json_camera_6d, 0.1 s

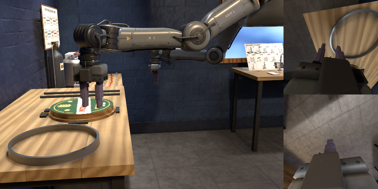R 89 -72 1769, 2 97 23, 19 -23 95, 0. L -156 27 892, 2 97 23, -97 -4 23, 36. Base. Camera 1208, -2 -97 -23
{"right": {"position": [0.089, -0.072, 1.769], "rotation": [-0.982, -0.026, 0.187, 0.188, -0.232, 0.955], "gripper": 0.000}, "left": {"position": [-0.156, 0.027, 0.892], "rotation": [-0.228, 0.230, -0.946, -0.973, -0.038, 0.226], "gripper": 0.036}, "base": [0.000, 0.000, 0.000]}

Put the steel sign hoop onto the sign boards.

{"right": {"position": [0.089, -0.064, 1.771], "rotation": [-0.982, -0.027, 0.187, 0.188, -0.231, 0.955], "gripper": 0.000}, "left": {"position": [-0.156, 0.035, 0.893], "rotation": [-0.228, 0.231, -0.946, -0.973, -0.038, 0.226], "gripper": 0.036}, "base": [0.000, 0.000, 0.000]}
